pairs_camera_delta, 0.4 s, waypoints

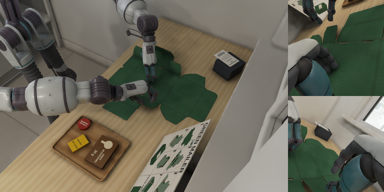R 11 15 1078, 39 47 79, 87 -48 -14, 21, tips 26 36 154, 30 78 155, 6 78 155. L 21 -124 1265, 1 63 78, -19 -76 62, 82, tips 21 -5 153, 30 -108 154, 6 -108 154. Base. Camera 928, 2 -63 -78

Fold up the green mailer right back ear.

R: position x=-1 y=+27 z=+26 rotation rx=+0.2 ry=-0.1 rz=+0.1 grip=-1 thumb thumb_x=-5 thumb_y=+1 thumb_z=-1 index index_x=+0 index_y=+0 index_z=+0 middle middle_x=+0 middle_y=+0 middle_z=+0 | L: position x=-2 y=+10 z=+18 rotation rx=+0.1 ry=+0.0 rz=+0.0 grip=-3 thumb thumb_x=+1 thumb_y=-3 thumb_z=+0 index index_x=+0 index_y=+0 index_z=+0 middle middle_x=+0 middle_y=+0 middle_z=+1 | base forward=+0 left=+0 turn_left=+0.0
